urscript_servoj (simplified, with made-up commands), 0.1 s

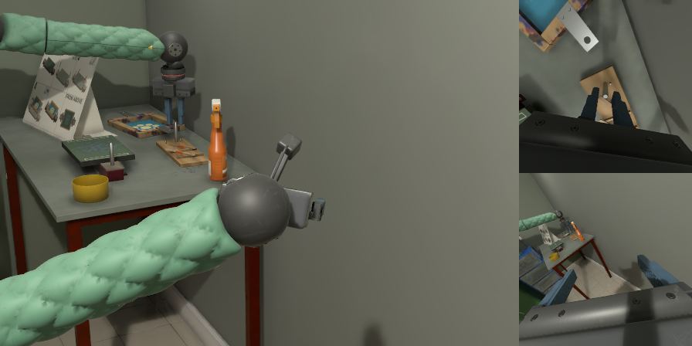R joints 19 26 4 92 93 -81 124, 817 -335 243, 34 90 -27, 91 -39 -13, 110. L joints 37 59 -37 61 -115 82 56, 768 800 76, 1 1 -100, 89 -45 0, 24. Torso joints 757. Base. Camera 583 -1394 639, 18 93 -31, 98 -19 -1
right: servoj([0.3363, 0.4475, 0.0769, 1.5984, 1.6256, -1.4075, 2.1647])
right: rq_move(0)
left: servoj([0.6485, 1.0254, -0.6378, 1.0724, -2.0006, 1.4236, 0.9696])
left: rq_move(200)
set_torso([0.757])
set_base([0.000, 0.000, 0.0000])

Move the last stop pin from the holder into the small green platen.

left: servoj([0.6512, 1.0101, -0.6388, 1.0395, -1.9891, 1.4217, 0.9485])
set_base([0.000, 0.000, -0.0003])
